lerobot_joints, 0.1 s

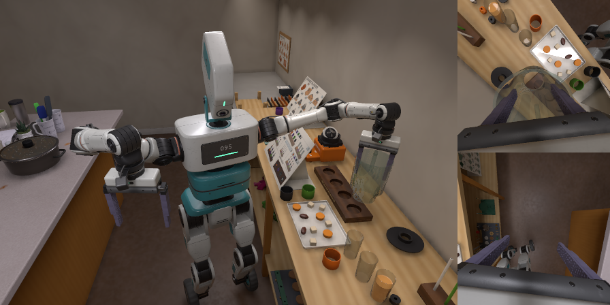R joints 146 52 -121 84 -60 109 -127, 430 -359 362, 0 0 -100, -42 -91 0, 128. L joints 135 71 -115 81 -79 110 138, 420 500 278, 0 0 -100, -79 -62 0, 90. Torso joints 388. Base. Camera 1068 -343 932, -80 31 -51, 37 93 -2
{"right_j1.pos": 145.9, "right_j2.pos": 52.1, "right_j3.pos": -121.2, "right_j4.pos": 84.2, "right_j5.pos": -59.9, "right_j6.pos": 108.7, "right_j7.pos": -127.4, "right_grip.pos": 100, "left_j1.pos": 135.0, "left_j2.pos": 70.5, "left_j3.pos": -114.8, "left_j4.pos": 81.4, "left_j5.pos": -78.5, "left_j6.pos": 110.1, "left_j7.pos": 137.9, "left_grip.pos": 71, "t1.pos": 388.0, "forward.pos": 0.0, "left.pos": 0.0, "turn_left.pos": 0.0}

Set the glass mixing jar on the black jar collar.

{"right_j1.pos": 145.9, "right_j2.pos": 52.2, "right_j3.pos": -121.2, "right_j4.pos": 84.3, "right_j5.pos": -59.9, "right_j6.pos": 108.7, "right_j7.pos": -127.4, "right_grip.pos": 100, "left_j1.pos": 135.2, "left_j2.pos": 70.3, "left_j3.pos": -114.7, "left_j4.pos": 81.3, "left_j5.pos": -78.5, "left_j6.pos": 110.5, "left_j7.pos": 138.0, "left_grip.pos": 82, "t1.pos": 388.2, "forward.pos": 0.0, "left.pos": 0.0, "turn_left.pos": 1.3}
